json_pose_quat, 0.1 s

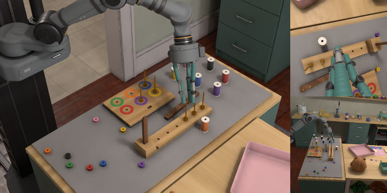R 659 336 143, 43 -25 -87, 41 -80 43, 24. Camera 1376 -485 1136, -56 48 -67, 66 75 -2
{"arm": {"position": [0.659, 0.336, 0.143], "rotation": [0.182, 0.932, 0.254, 0.181], "gripper": 0.024}}

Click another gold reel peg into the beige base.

{"arm": {"position": [0.659, 0.336, 0.137]}}
